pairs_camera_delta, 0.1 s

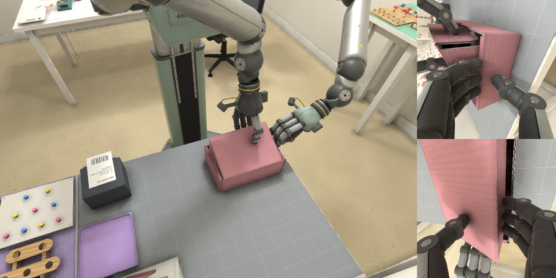R 132 -17 765, 11 81 57, -33 -51 79, 46, tips 0 -34 145, 23 30 146, 0 30 146, -23 29 146. L 229 3 795, -78 60 19, 49 39 78, 12, tips 0 16 145, 23 -14 147, 0 -14 147, -23 -14 147. Base. Camera 686, -2 -64 -77

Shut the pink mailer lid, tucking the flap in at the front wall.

R: position x=-5 y=-6 z=+14 rotation rx=+7.3 ry=-2.4 rz=+1.8 grip=-14 thumb thumb_x=+0 thumb_y=+2 thumb_z=+0 index index_x=+0 index_y=-2 index_z=+0 middle middle_x=+0 middle_y=-2 middle_z=+0 ring ring_x=+0 ring_y=-2 ring_z=-1 | L: position x=+1 y=+4 z=+6 rotation rx=+0.8 ry=+0.3 rz=-0.6 grip=-12 thumb thumb_x=+0 thumb_y=+0 thumb_z=+0 index index_x=+0 index_y=+6 index_z=-2 middle middle_x=+0 middle_y=+7 middle_z=-3 ring ring_x=+0 ring_y=+8 ring_z=-2 | base forward=+0 left=+0 turn_left=+0.0
